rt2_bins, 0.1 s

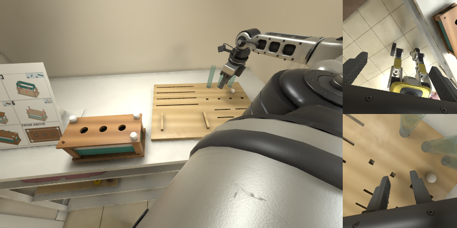R 254 -628 948, 16 -5 -99, -1 -100 5, 36. L 365 171 1254, 0 0 -100, 0 -100 0, 110. Base. Head -49 48. Camera 91 -60 1329, 44 -51 -74, -76 -65 0

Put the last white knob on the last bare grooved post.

0 120 112 125 130 125 115 172 128 128 128 128 128 128 0 128 128 128 128 128
